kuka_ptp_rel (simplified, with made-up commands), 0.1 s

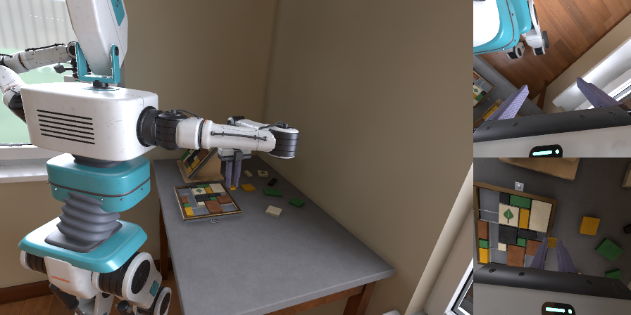R joints 88 81 -94 124 -94 86 5, 354 -360 66, 1 -1 -100, 62 -79 2, 23. L joints 126 64 -85 134 128 -105 75, 260 239 273, 0 0 -100, 0 100 0, 128. Torso joints 347. Base. Camera -594 -563 548, 92 19 -35, 23 -97 9

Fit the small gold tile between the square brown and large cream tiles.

R: PTP_REL {A1 -0.17, A2 -0.43, A3 -0.64, A4 1.44, A5 -0.69, A6 -0.35, A7 2.71}
R: GRIP(14.0)
L: PTP_REL {A1 0.03, A2 0.10, A3 0.03, A4 0.08, A5 0.04, A6 -0.01, A7 0.01}
